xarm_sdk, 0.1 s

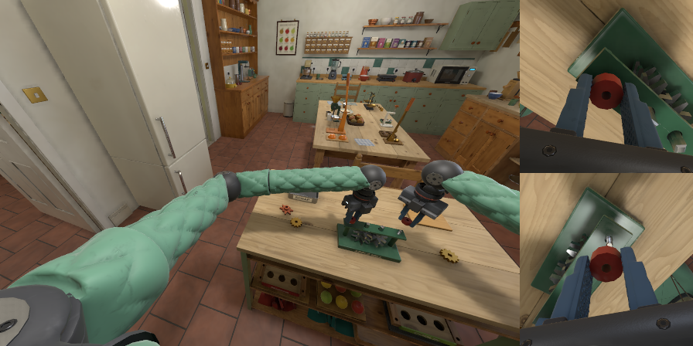R 718 -362 977, 1 -1 -100, -67 -75 0, 28. L 710 -185 930, 0 0 -100, 51 -86 0, 28. Base. Camera 147 21 1500, 77 25 -58, 31 -95 -1
right.set_servo_cartesian([718.2, -361.6, 977.0, -179.9, -0.6, -41.8])
right.set_gripper_position(216)
left.set_servo_cartesian([710.5, -184.8, 929.7, 179.9, 0.1, 30.5])
left.set_gripper_position(217)
base.move(0.0, 0.0, 0.0)

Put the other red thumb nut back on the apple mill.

right.set_servo_cartesian([712.4, -360.7, 978.2, -180.0, -0.2, -42.0])
right.set_gripper_position(2)
left.set_servo_cartesian([710.8, -185.0, 929.5, 179.9, 0.2, 30.6])
left.set_gripper_position(1)
